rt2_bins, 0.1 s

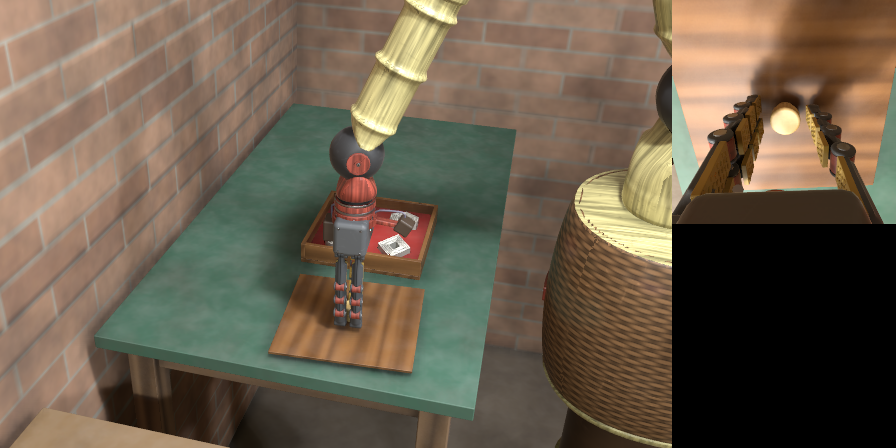R 495 197 839, 0 0 -100, 18 -98 0, 45. Base. Camera 154 1202 1601, 30 -81 -50, -93 -36 2

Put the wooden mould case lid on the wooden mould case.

0 128 128 128 128 128 128 220 128 128 128
